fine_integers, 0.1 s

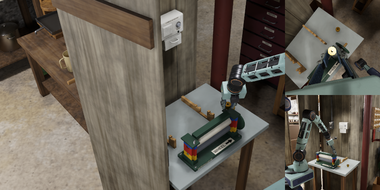R 504 4 948, 35 -19 -92, -48 -88 0, 29. Base. Camera -433 871 2114, 69 -32 -65, -48 -87 -8
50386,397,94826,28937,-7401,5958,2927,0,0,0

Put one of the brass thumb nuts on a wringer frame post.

50585,598,94826,26544,-12291,5477,0,20,-18,0
